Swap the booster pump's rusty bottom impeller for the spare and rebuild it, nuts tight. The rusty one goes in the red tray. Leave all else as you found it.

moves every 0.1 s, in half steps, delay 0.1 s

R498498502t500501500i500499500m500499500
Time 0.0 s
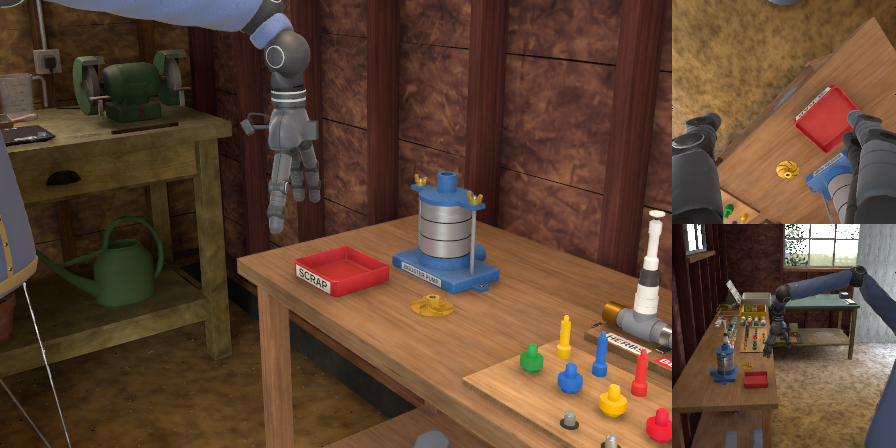C518 R480599575499600500526500597152t500408677i515590678m485590678e391493512

R494494499500492500500t500509500i500491500m500491500
R485488492500478500500t500512500i500488500m500488500
R476480482500470500500t500511500i500489500m500489500
R467474473500468500500t500509499i500490499m500490499
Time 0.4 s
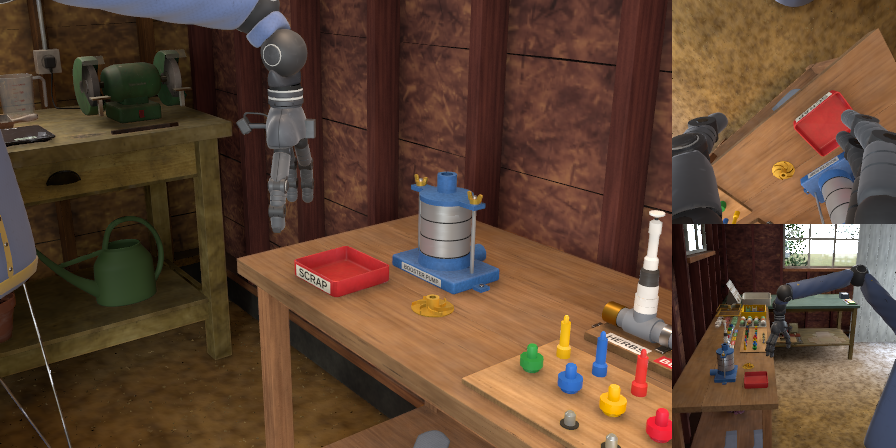C518 R478597573499600500515500599139t500418677i515580679m485580679e389492511

R460472468500468500500t500507499i500489499m500489499
R456468466500468500500t500506500i500489500m500489500
R456468466500468500500t500506500i500488500m500488500e457470472
R458466464498468500500t500507500i500488500m500488500
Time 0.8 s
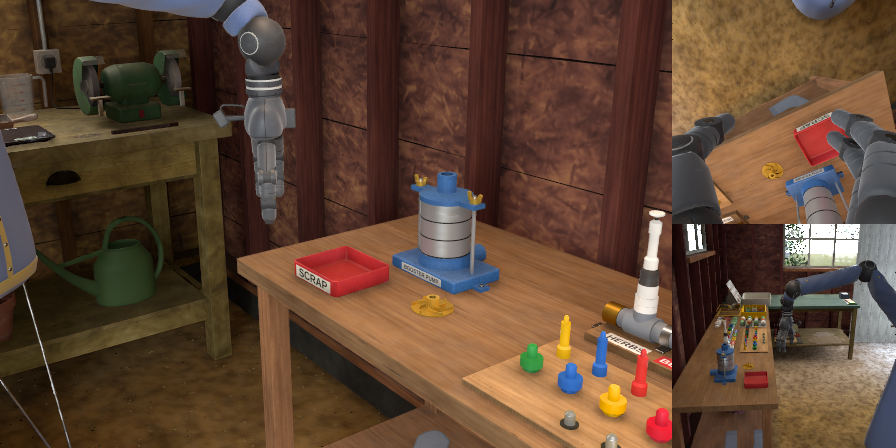C518 R470591566500600500490500600118t500427677i515567678m485567678e381486504

R456468464498468500500t500508500i500488500m500488500
R454468465500468500500t500508500i500488500m500488500
R456468464500468500500t500509500i500495500m500495500
R456468466498468502500t500509500i500495500m500495500
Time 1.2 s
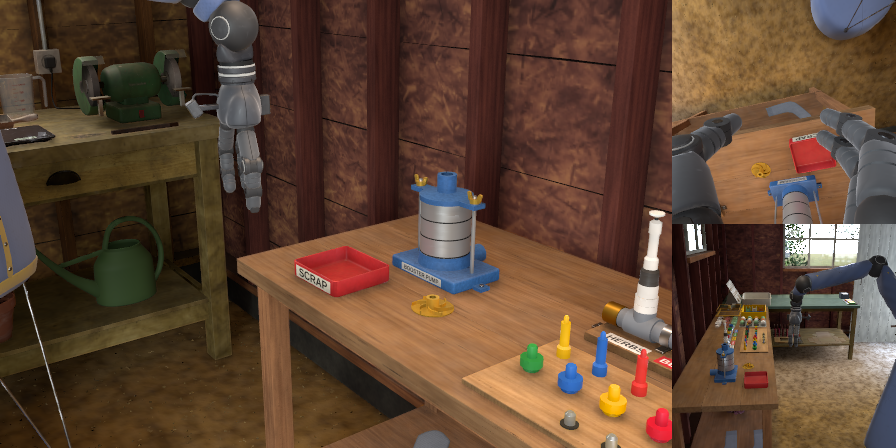C518 R460585558501600500466500594094t500436677i515553678m485553678e369479496

R456466466498468502500t500509500i500496500m500496500e454476481
R458466466500470500500t500509500e450476479
R456468464500470500500t500501500i500497500m500497500
R456468466498468500500t500512499i500488499m500488499
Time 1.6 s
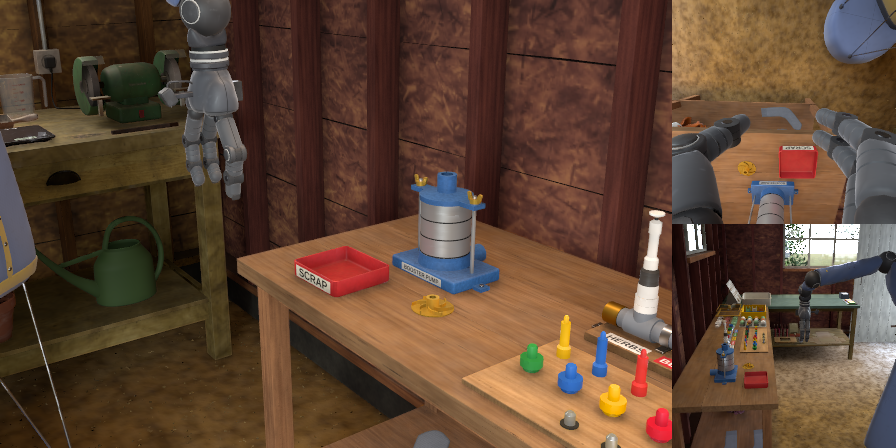C518 R451578550501600500445500583080t500447677i515549678m485549678e358474491

R458470466498468500500t500502500i500498500m500498500
R461472470500468502500t500512499i500493499m500493499
R467476475500468502500t500498500i500505500m500505500
R476480482498468500500t500498500
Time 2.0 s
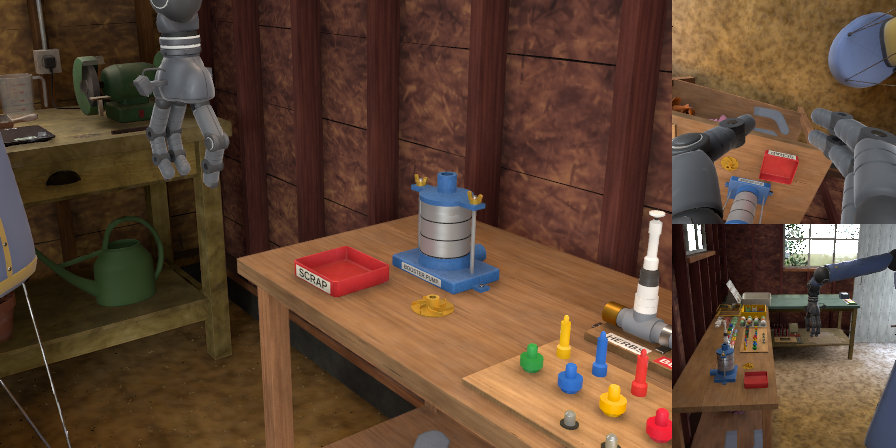C518 R442572542500600501426500567066t500454676i515543678m485543678e347470486

R487488491498478500500
R494494501498490500500
Re499498506
hold
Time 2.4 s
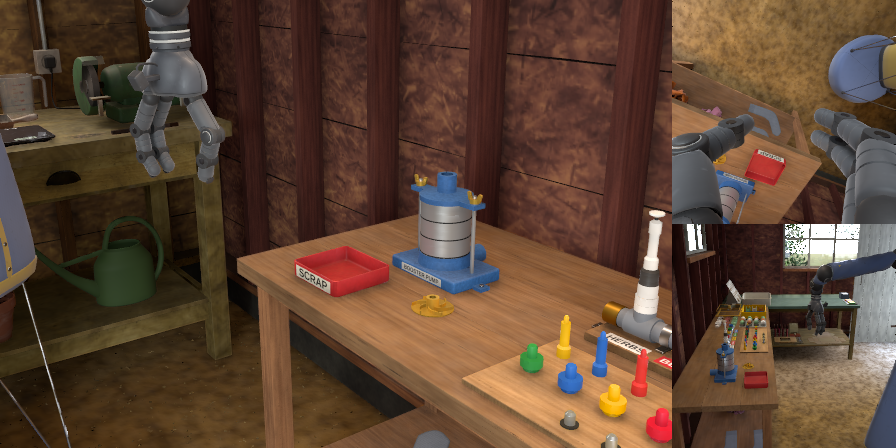C518 R440571540500600500417500556074t500451676i515547678m485547678e342468485

R498496502
B501498502
B505494507
B511489514
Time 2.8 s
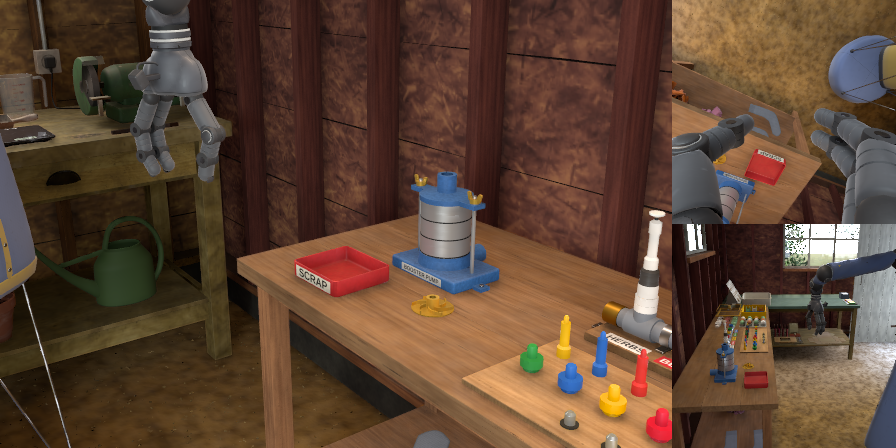C518 R441570540501600500417501556074t500451676i515547678m485547678e344468485

B517483521
B522477528
B527472535
B532468541
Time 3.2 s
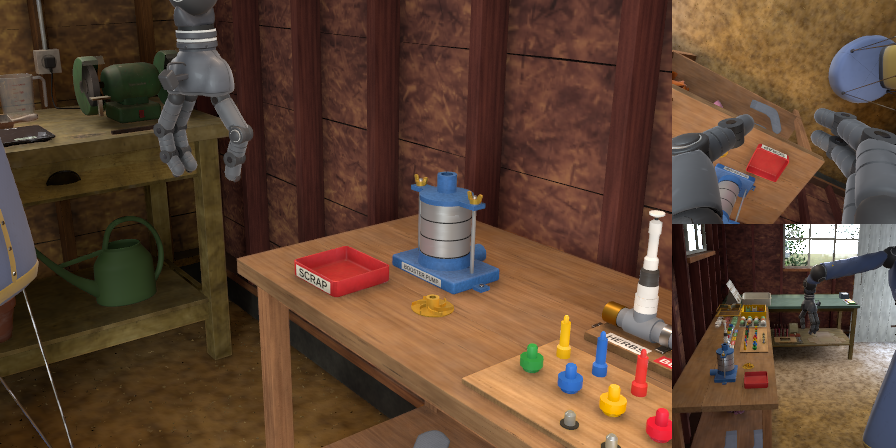C518 R454570542500600500413500549074t500451676i515547678m485547678e361468479

B536464546
B539460550
B543457554
B546454558
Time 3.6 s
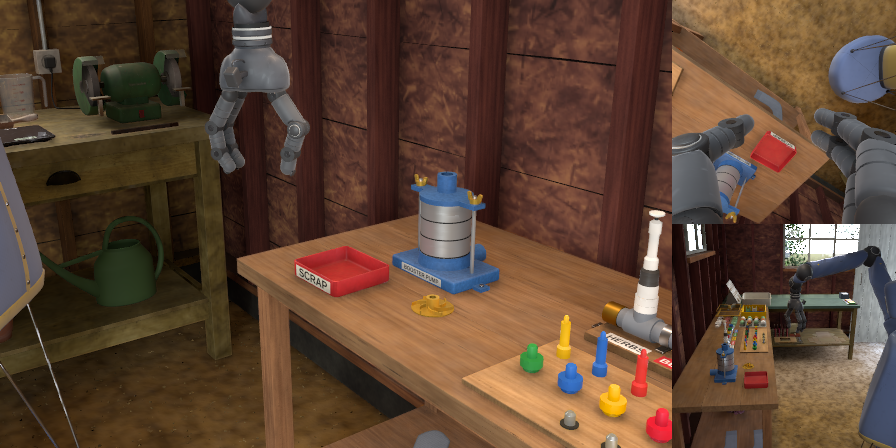C518 R476570548500600500406500535074t500451676i515547678m485547678e394468472

B549452561
B550451562
B551451563
B551451564
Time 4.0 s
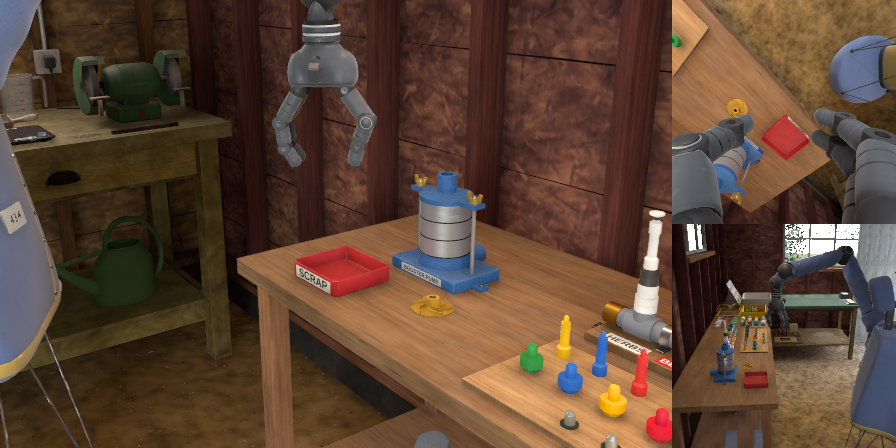C518 R502570560500600500401500517074t500451676i515547678m485547678e436468470

B550451563
B549451562
B547454559
B544456556
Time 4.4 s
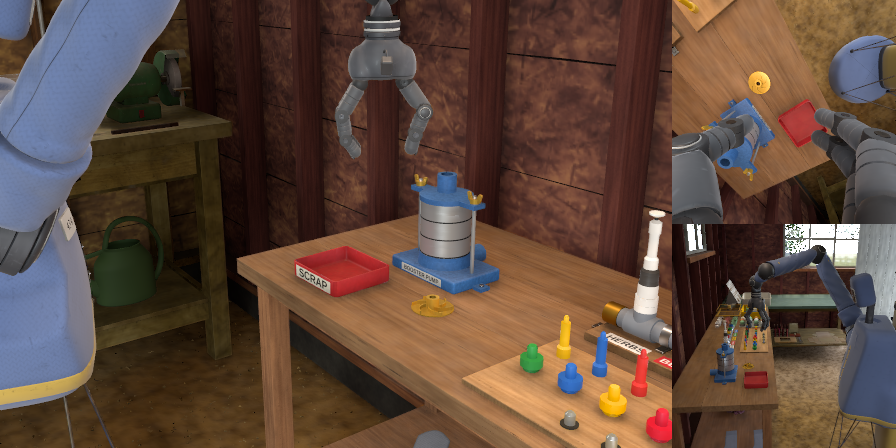C518 R525570576500600500400500498074t500451676i515547678m485547678e477468476

R496496502500500500500 B541459552
B538462548
B534466542
R496498502 B529471537
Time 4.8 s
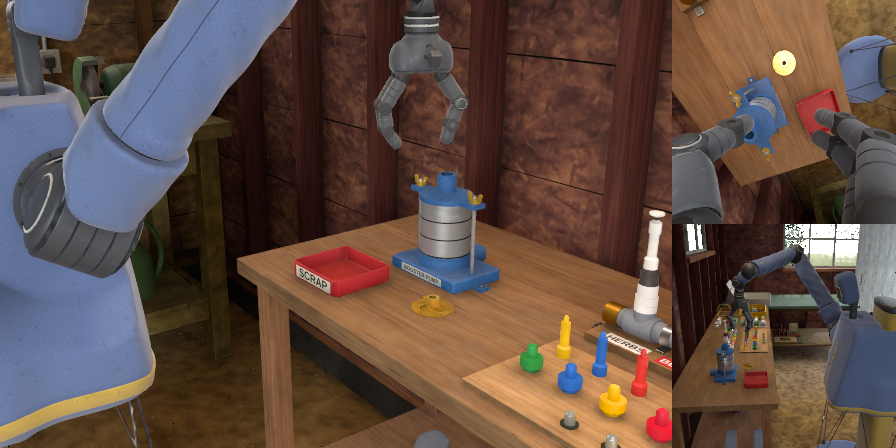C518 R539570590500600500401500485074t500451676i515547678m485547678e501468483

B523476531
B518481524
B513486516
B507492509
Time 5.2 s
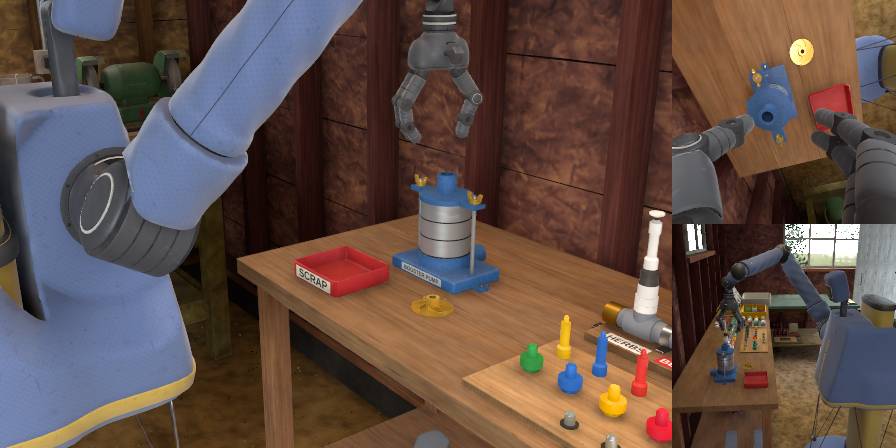C518 R548570601500600500403500476074t500451676i515547678m485547678e523468492

hold
hold
hold
hold
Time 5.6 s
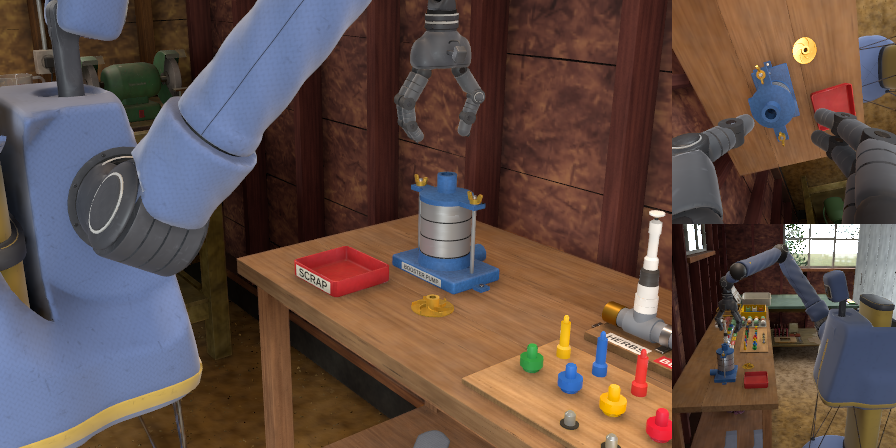C518 R548570602500600500403500475074t500451676i515547678m485547678e524468493

hold
hold
hold
E499501
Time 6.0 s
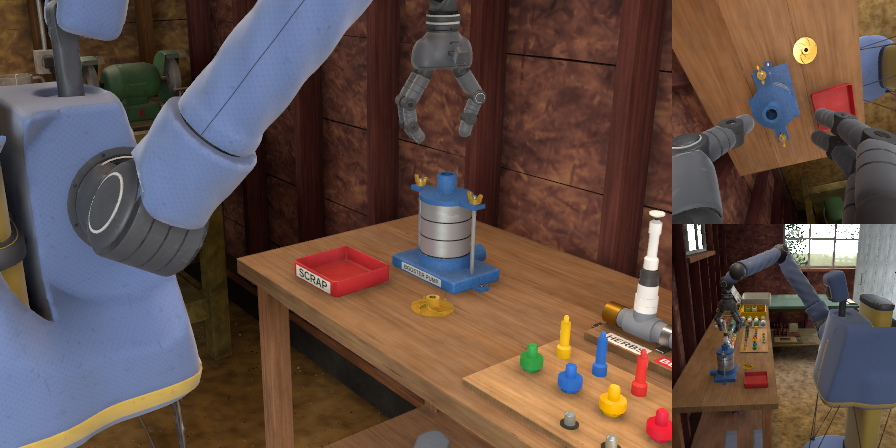C518 R549570602500600500403500475074t500451676i515547678m485547678e524468493

E487514
E464540
E440568
E428580
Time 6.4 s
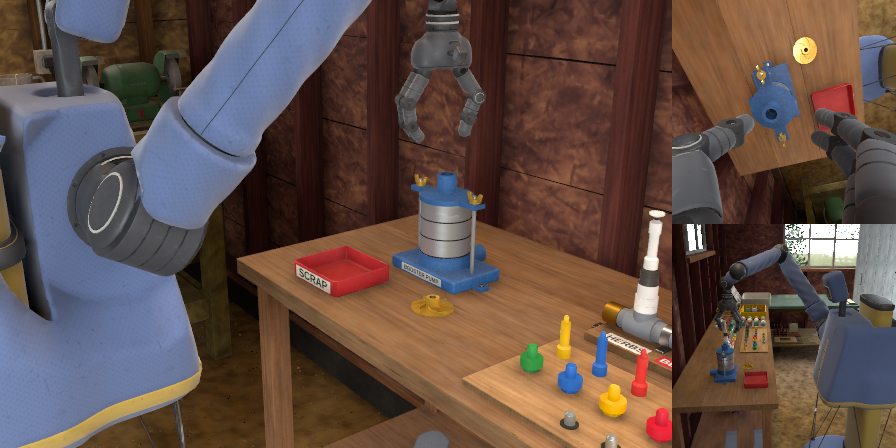C518 R548570602500600500403500475074t500451676i515547678m485547678e524468493

R497498500 E438570
hold
hold
hold
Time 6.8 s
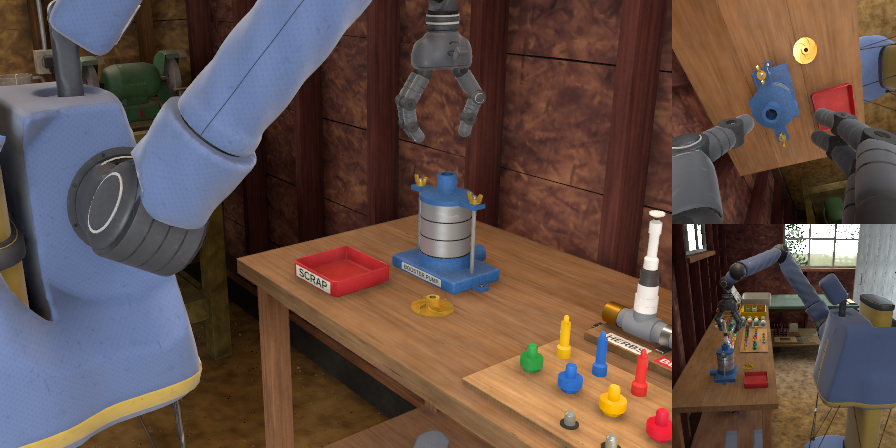C518 R548570602500600500403500475074t500451676i515547678m485547678e524468493

hold
hold
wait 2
R502496496t500507500i500493500m500493500
R508498491t500512500i500488500m500488500
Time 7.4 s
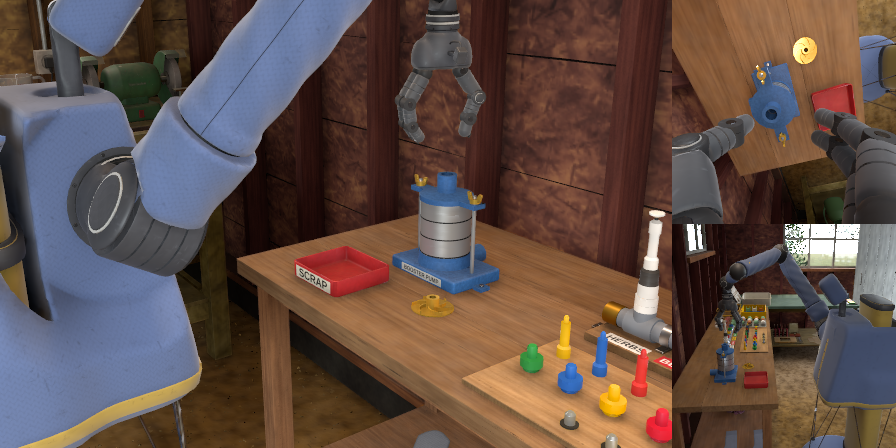C518 R549570602500600500403500475074t500451676i515547678m485547678e524468493

R518520484t500512500i500488500m500488500
R525544478t500503500i500498500m500498500
R526564476t500513497i500490498m500490498
R522570479t500502500i500499500m500499500e548546484
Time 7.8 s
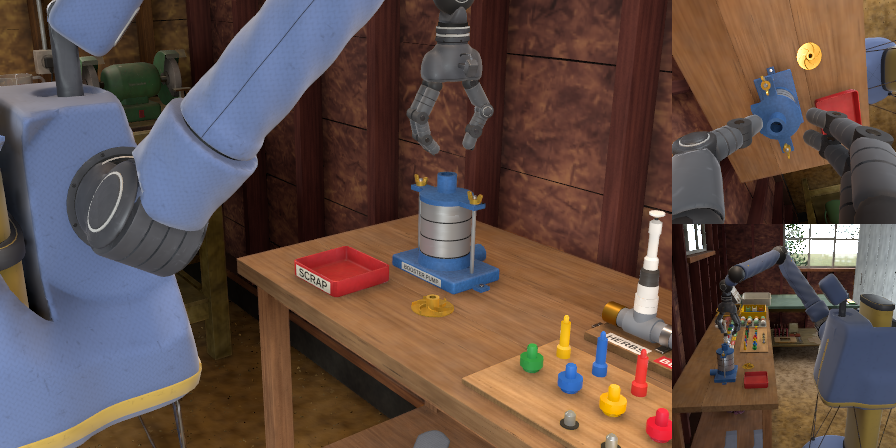C518 R554579597500600500403500475052t500462676i515537677m485537677e530473489

R515560485500502500500t500512498i500491499m500491499e554554486
R508540492t500498501i500501501m500501501e541542491
R499520497t500506499i500495500m500495500e521522496
Rt500495501i500502501m500502501
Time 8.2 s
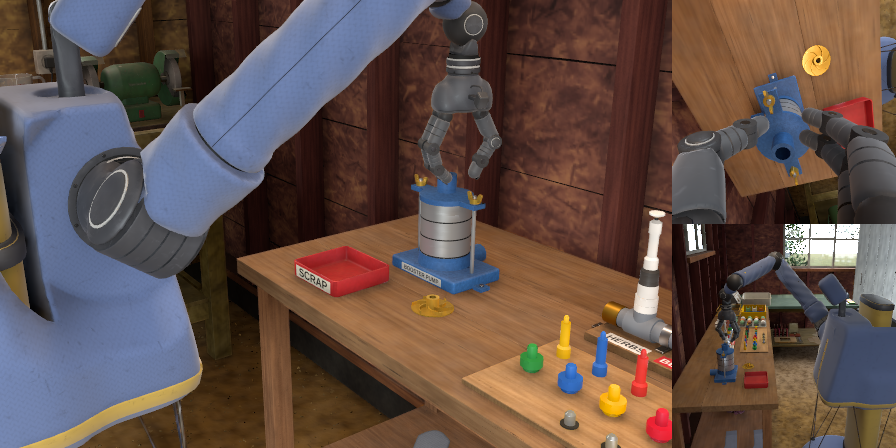C518 R557589595500600500403500476040t500469675i515532677m485532677e537480487

Rt500496501
hold
hold
Ri500501500m500501500
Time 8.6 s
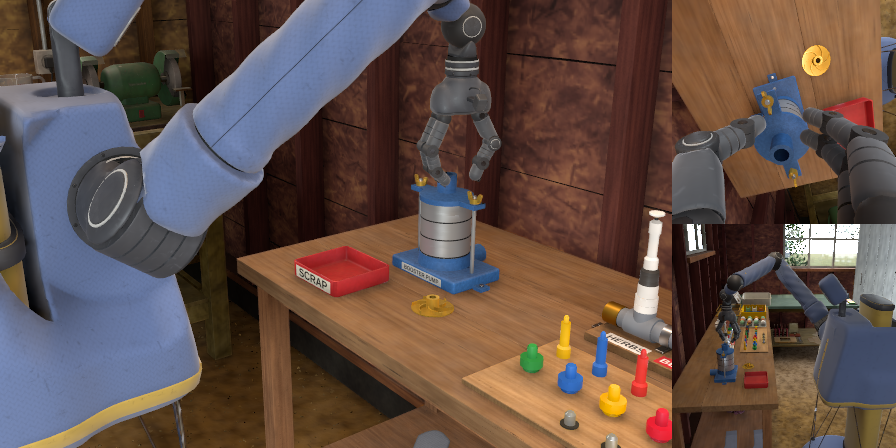C518 R557590595500600500403500476045t500465676i515533678m485533678e537481487

R497496501
R497494501
hold
hold
R496498500
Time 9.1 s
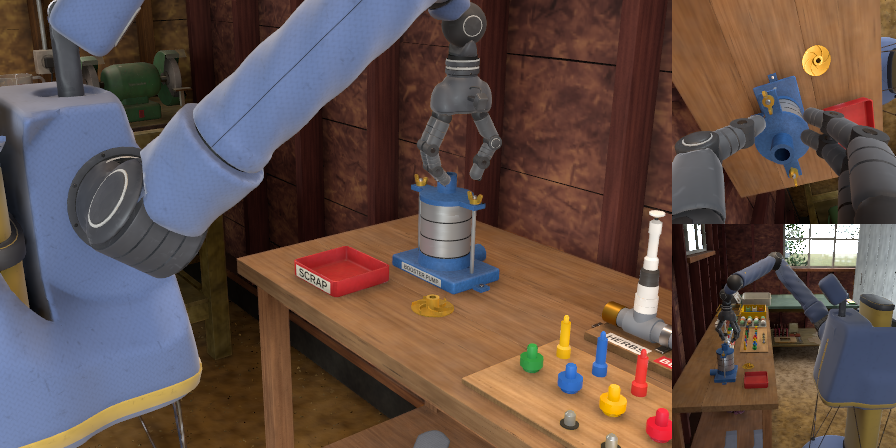C518 R557589595500600500403500476046t500465676i515533678m485533678e537481487

hold
R497504501
R498514504
R498524504
R499530502
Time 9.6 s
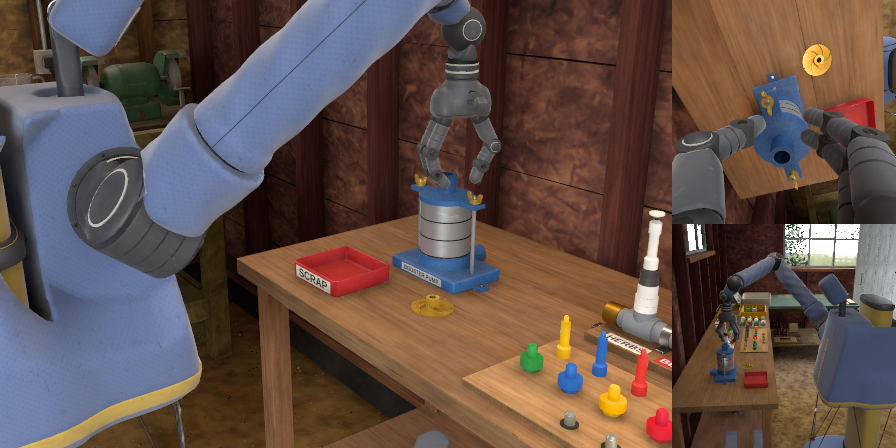C518 R557593595500600500403500476046t500465676i515533678m485533678e539482488

R497528501
R497518501
R497508501
hold
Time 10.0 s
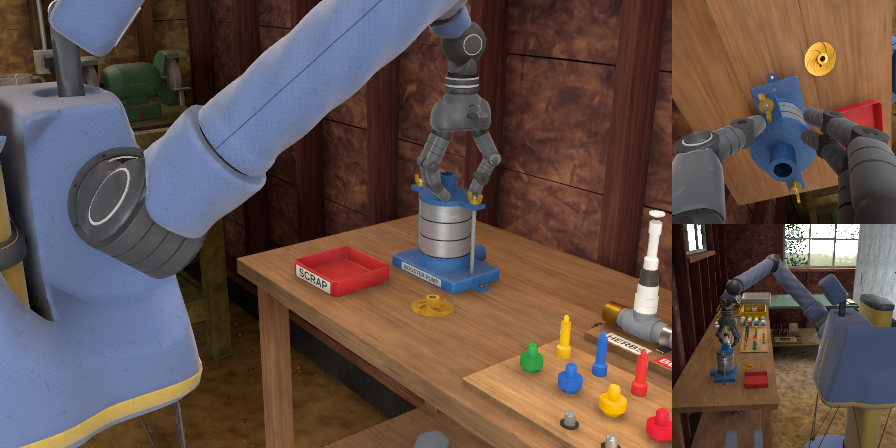C518 R557597595500600500403500476046t500465676i515533678m485533678e541484488

hold
hold
R488500502
R478502499
R468500493e497498492
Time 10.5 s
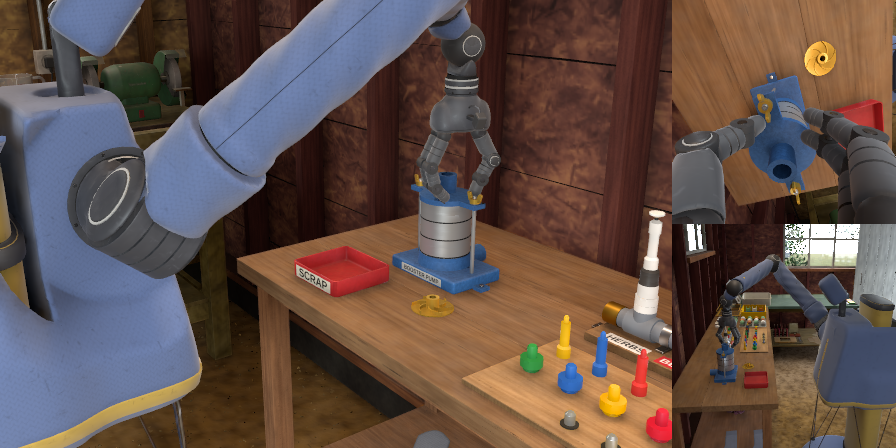C518 R556598595500600500403500476046t500465676i515533678m485533678e541485489

R463496484
R468496469t500502500
R482496455t500503500
R507498453
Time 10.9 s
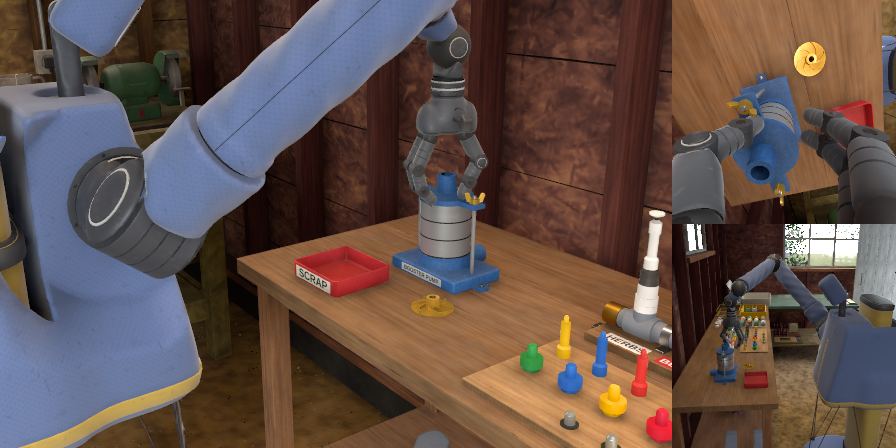C518 R549598590500600500403500476047t500464677i515533678m485533678e540484482

R531498463t500502500e503508467
R546498485e504506491
R548498510e507504514
R535498535t500497500
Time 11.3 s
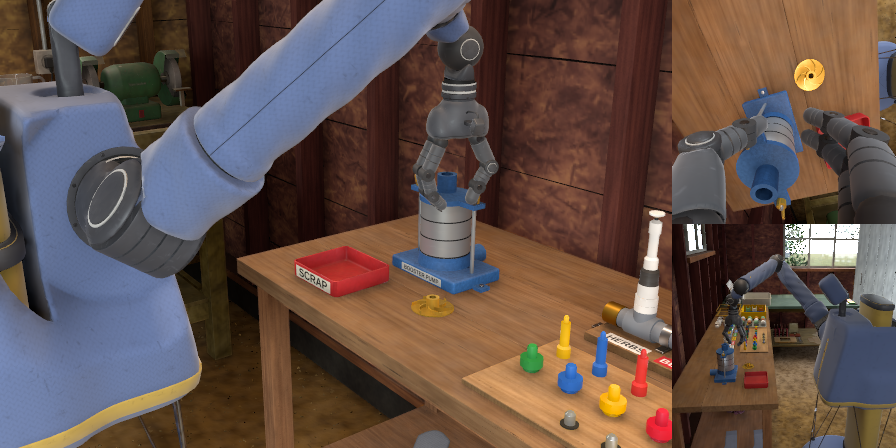C518 R555598584500600500403500476042t500468676i515533678m485533678e540485477

R516496548t500496500
R488496549t500496500
R465496541t500497500
R450496520
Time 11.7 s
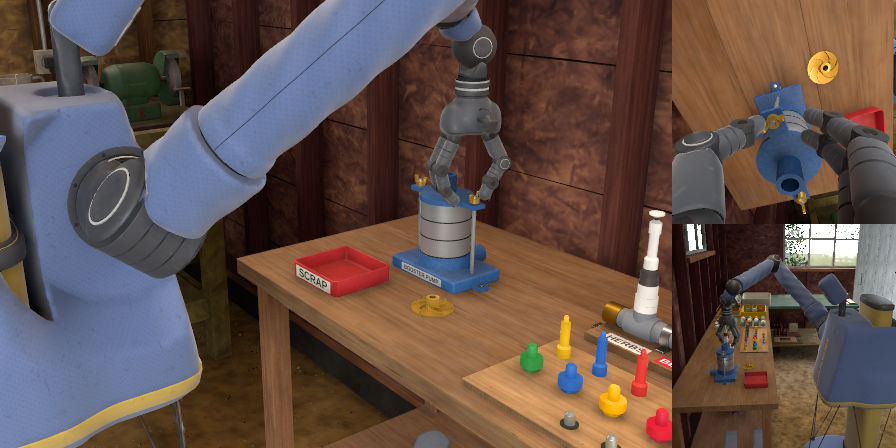C518 R559598593500600500403500477047t500464676i515533678m485533678e541485488

R445496496t500501500e496496489
R456496470t500503500e495498467
R474498454t500504500
R502498451t500504500
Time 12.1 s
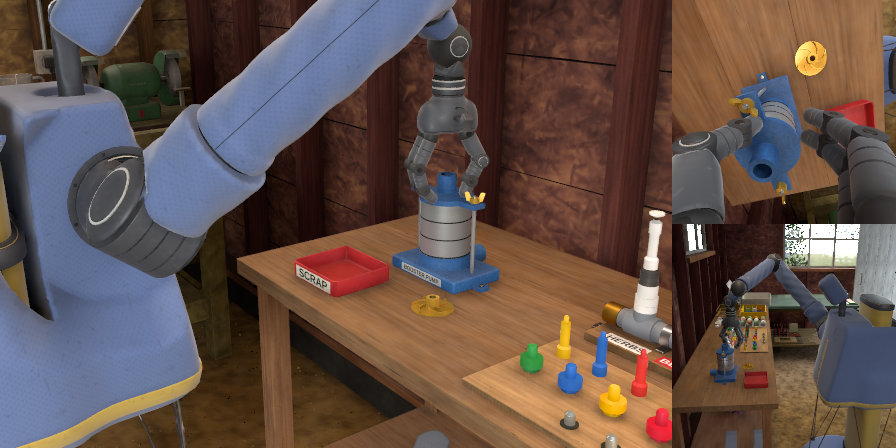C518 R549598591500600500403500476048t500462677i515533678m485533678e540484482

R526498459t500503500
R544498480
R549498504
R537498529e505500535
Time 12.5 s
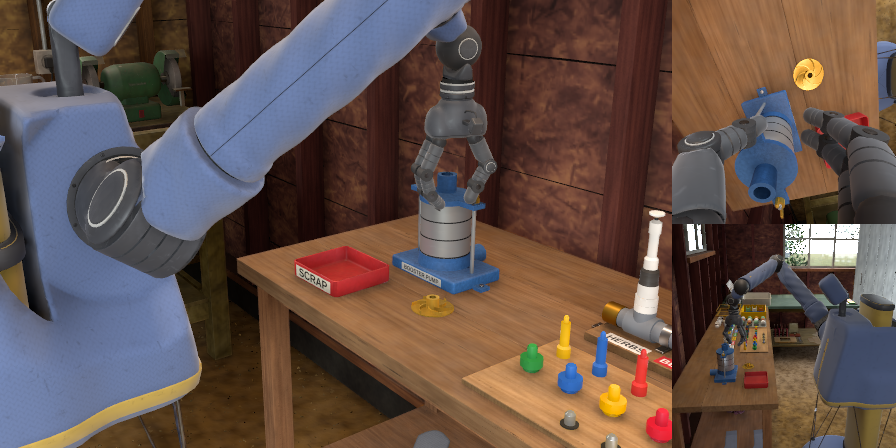C518 R554598584500600500403500476043t500468676i515533678m485533678e541486477

R521498546t500496500
R495496552
R469496546t500497500
R452496525t500499500
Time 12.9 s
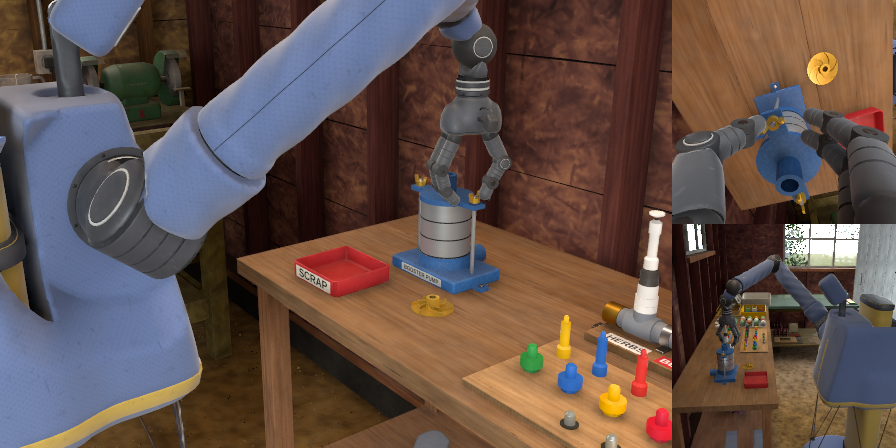C518 R559598593500600500403500477047t500464676i515533678m485533678e541485488

R445496500
R452496475t500502500e496498470
R471496457t500503500
R497496451t500504500
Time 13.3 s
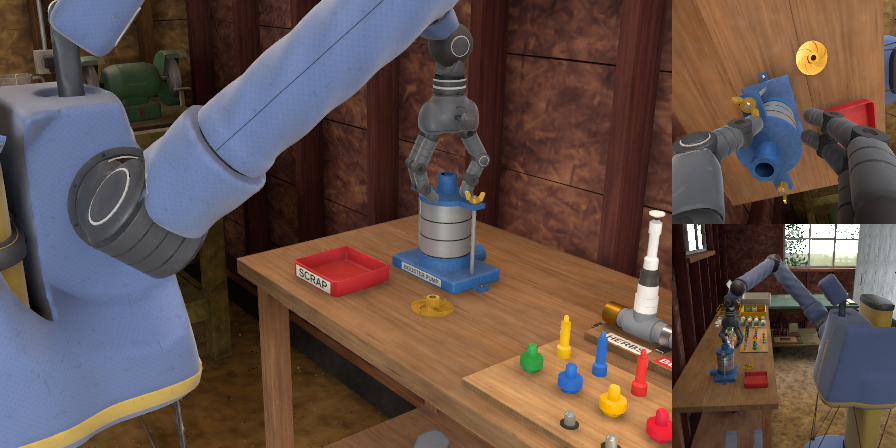C518 R550597592500600500403500476049t500462677i515533678m485533678e540484483

R522498455
R542498474
R548498499e505504504
R542498525
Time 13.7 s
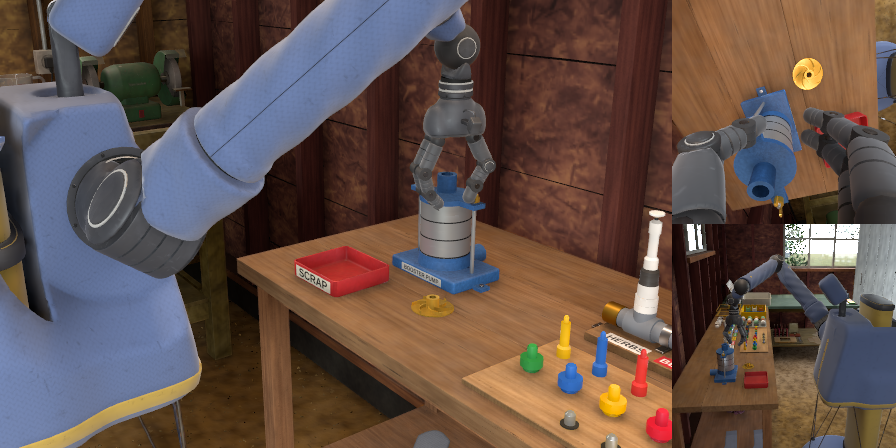C518 R555597584500600500403500476043t500468676i515533678m485533678e541486478

R525498543t500497500
R499496552t500496500
R475496548
R455496529t500498500
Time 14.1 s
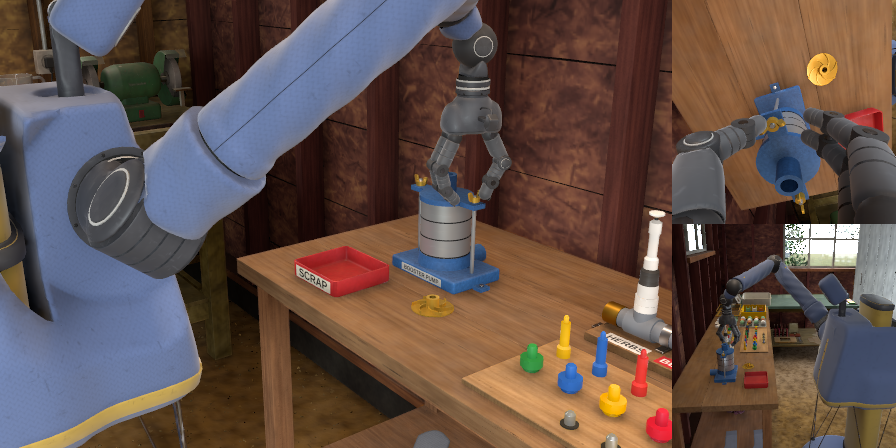C518 R560597591499600500403499476045t500465676i515533678m485533678e541485485

R445496507e496496500
R450496479t500502500e495496476
R465496459
R493496451t500504500
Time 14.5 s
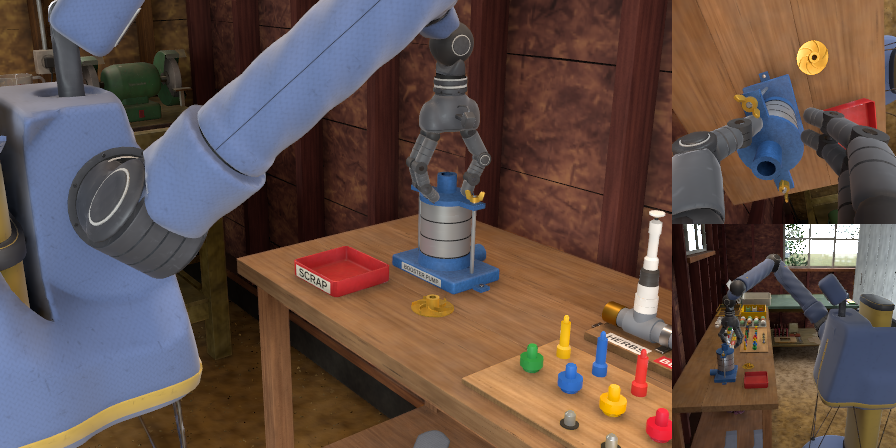C518 R550597592500600500403500476049t500462677i515533678m485533678e540484483

R517498455t500504500
R536498472
R546498494
R538498512e504502517
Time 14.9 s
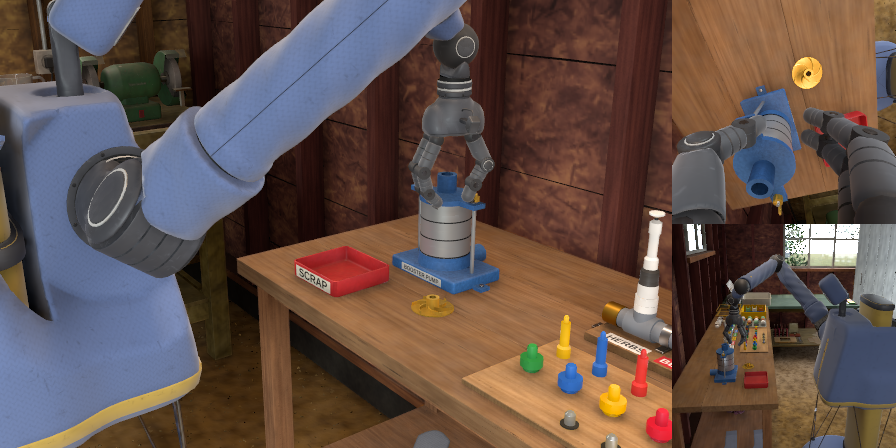C518 R553597585500600500403500476043t500468676i515533678m485533678e541486477

R525498522t500497500
R512496523t500496501
R505498519t500495501
hold
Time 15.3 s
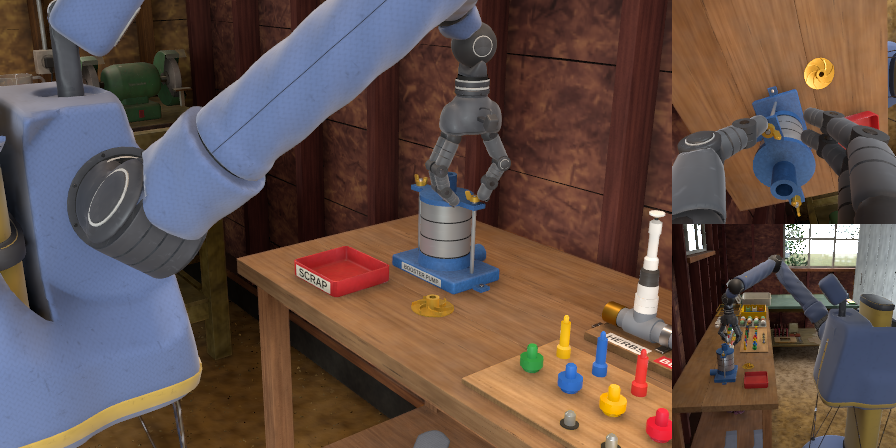C518 R560597588500600500403499476043t500468676i515533678m485533678e541486481

Rt500496500
hold
hold
R496496515
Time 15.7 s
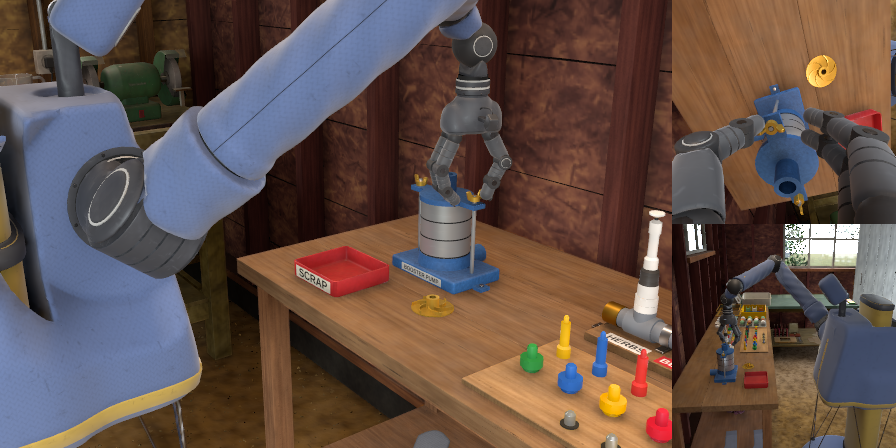C518 R560597589500600500403500476048t500463677i515533678m485533678e541486483

R490496528t500501500
R477496534
R463498530t500502500
R453498513e497496507
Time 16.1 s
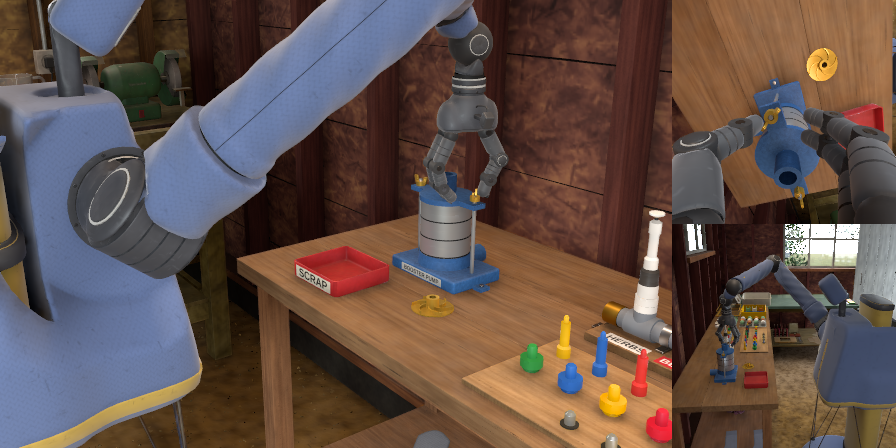C518 R559597593500600500403500477049t500462677i515533678m485533678e541485487

R452498490t500504499
R463496469
R480496456t500505499
R502496455t500502500
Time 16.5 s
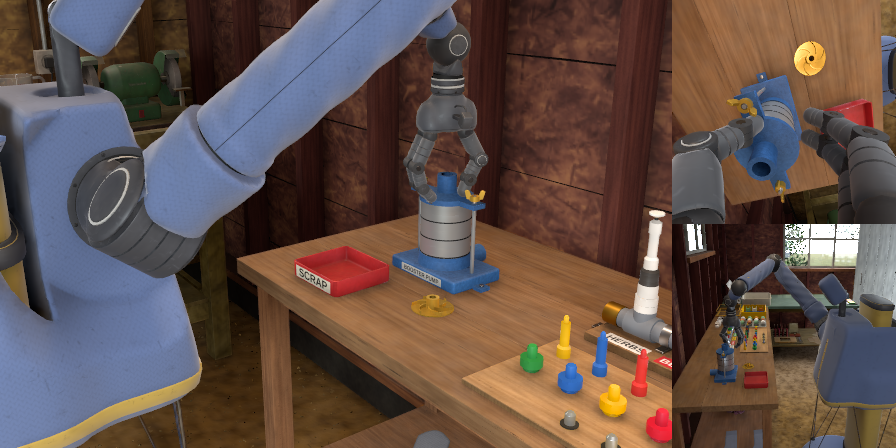C518 R549597591500600500403500476046t500465676i515533678m485533678e540484482

R521498461t500500501
R535500478t500499500e503506484
R543498497t500499500
R535496515
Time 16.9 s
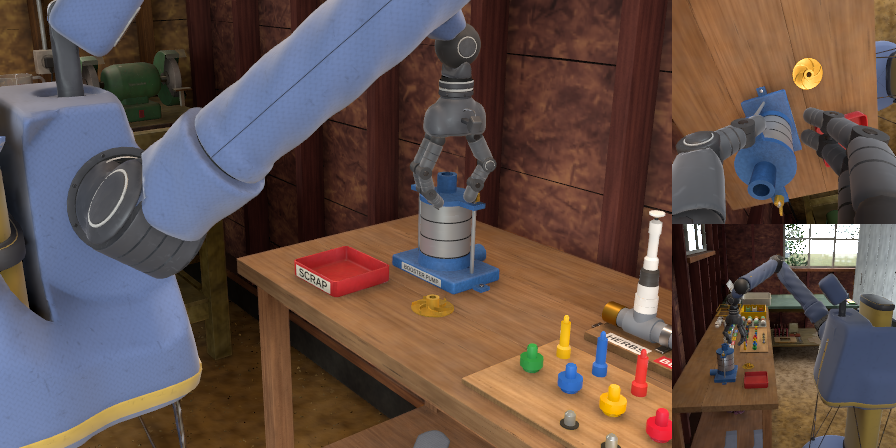C518 R555597584500600500403500476045t500466677i515533678m485533678e541486478

R523498523
R513498521
R506496516
R510494507
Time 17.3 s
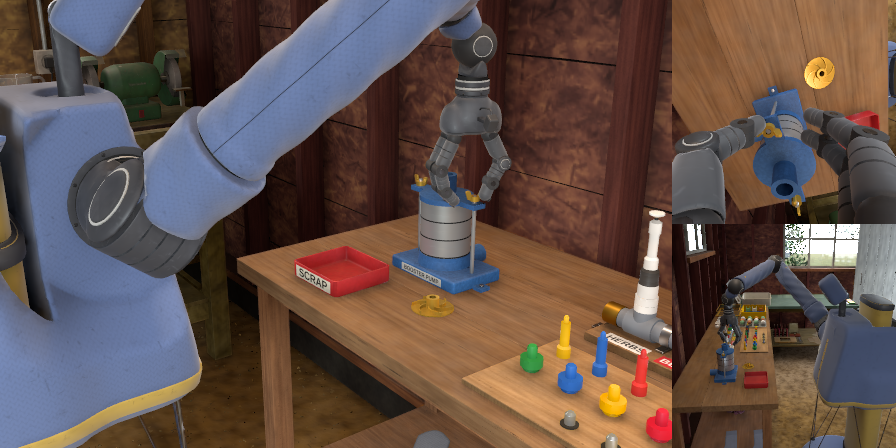C518 R560597588499600500403499476046t500465676i515533678m485533678e542486481

R517496501
R515496511
R509496524
R500500526
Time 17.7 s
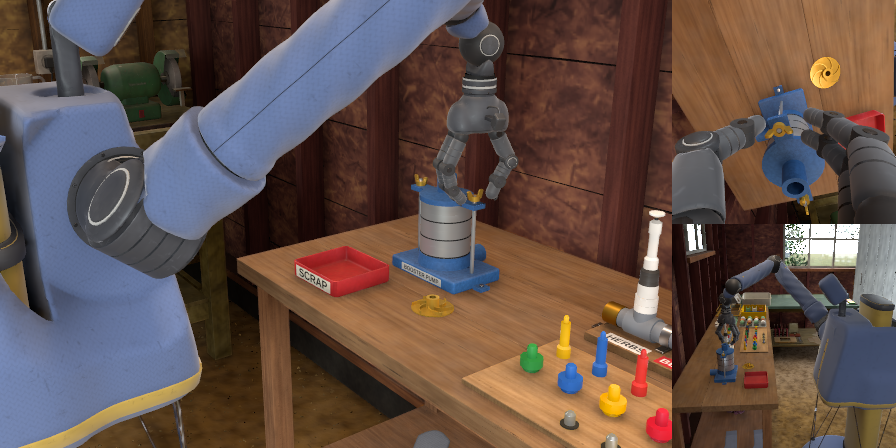C518 R564597589500600500403500476046t500465676i515533678m485533678e542486483

R493502521e500500520
R493500510
hold
R497498501
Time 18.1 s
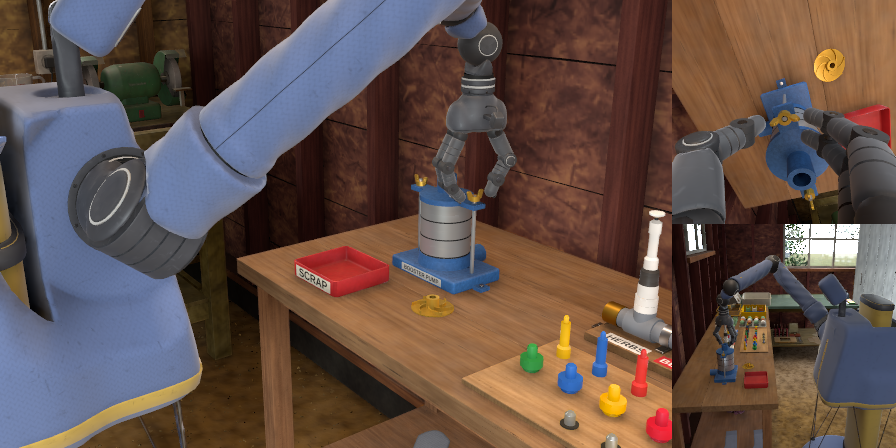C518 R564597594500600500403500476046t500465676i515533678m485533678e542486488

hold
hold
hold
R497496501t500508500i500492500m500492500
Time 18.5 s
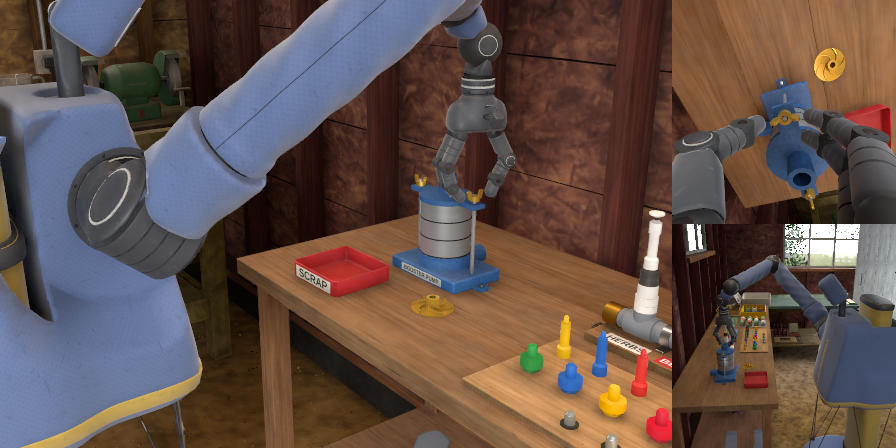C518 R564597594500600500403500476046t500465676i515533678m485533678e542486488

R499496502t500501500i500499500m500499500
Rt500505499i500496499m500496499
Rt500505500i500495500m500495500
Rt500504500i500495500m500495500
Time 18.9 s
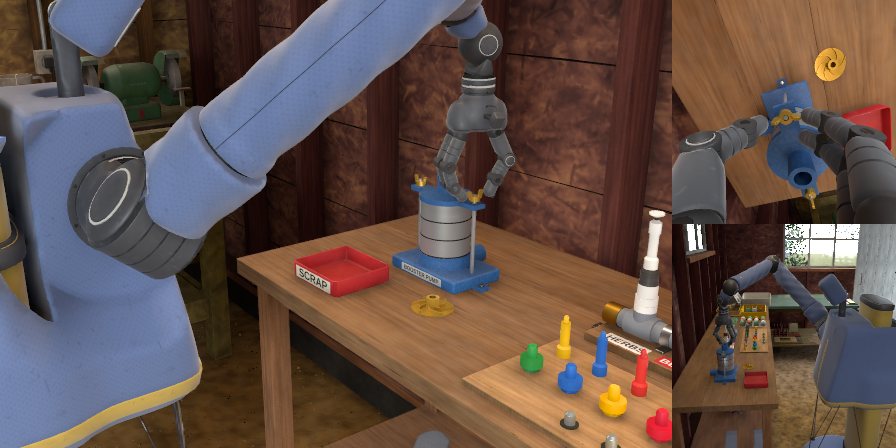C518 R564597594500600500403500476038t500469676i515530678m485530678e542486488

Rt500504501
Rt500504500i500502500m500496500
Rt500503499i500497499m500498499
Rt500506497i500493498m500496498
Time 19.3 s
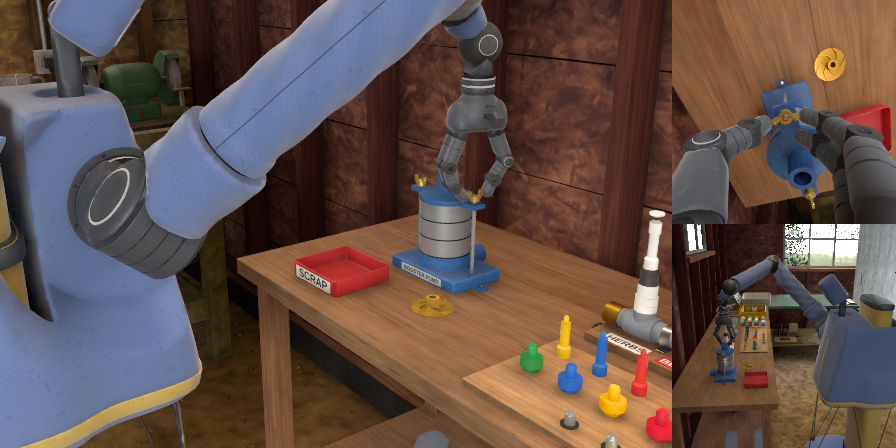C518 R564597594500600500403500476029t500474677i515529678m485524678e542486488

Rt500509497i500489497m500494498
hold
R496490500
R496482500t500508498i500488497m500497500
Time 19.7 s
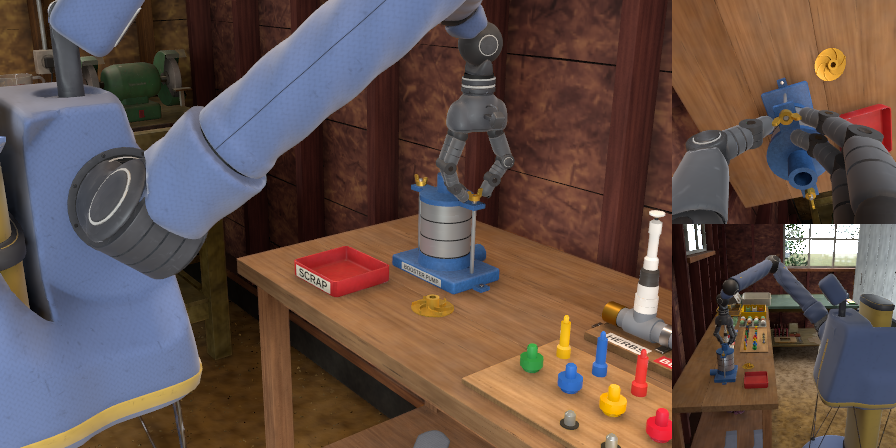C518 R564597594500600500403500476024t500476676i515528678m485519676e542485488

R497472501
R499466502
R512462498
R528464497
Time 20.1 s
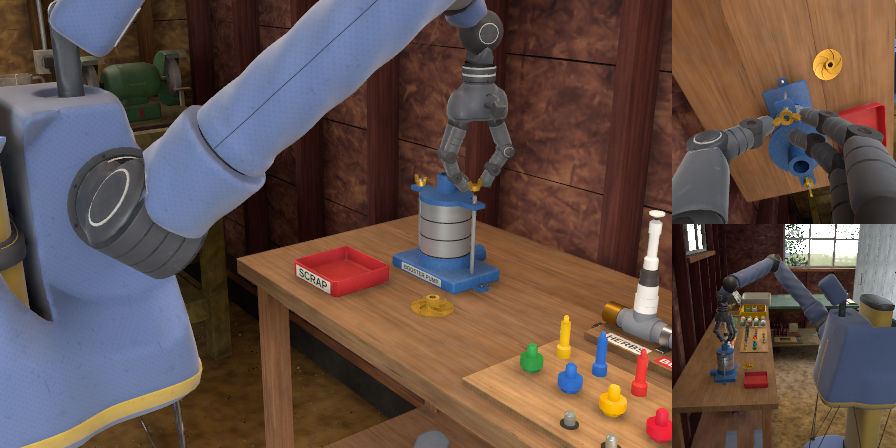C518 R564591594500600500403500476023t500477676i515528678m485517676e540484488

R553488494
R574518490e516516513
R583548490e526528516
R578562490e533538514
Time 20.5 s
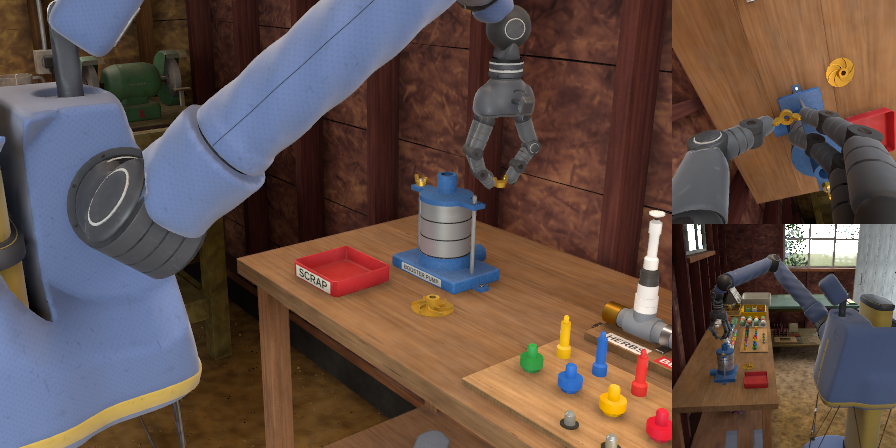C518 R578592592499600500403499476023t500477676i515528678m485517676e541484489

R569574491e538546514
R562582492e550564506
R554588495e558580501
R545594496
